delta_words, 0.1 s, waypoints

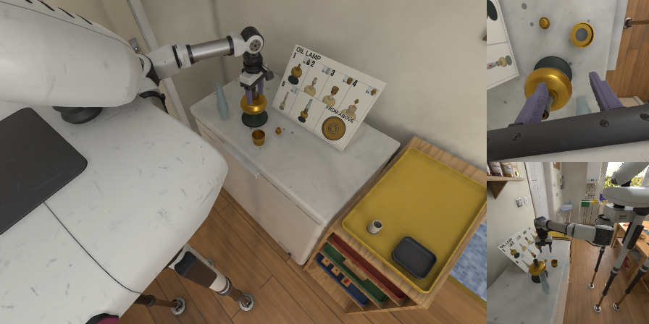R -8 606 744, 0 100 0, -61 0 -79, 62. Base. Camera 818, -8 82 57, 100 9 0

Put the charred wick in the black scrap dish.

R left 10 up 10 away 70 tipaway 0 close 8 B500500500
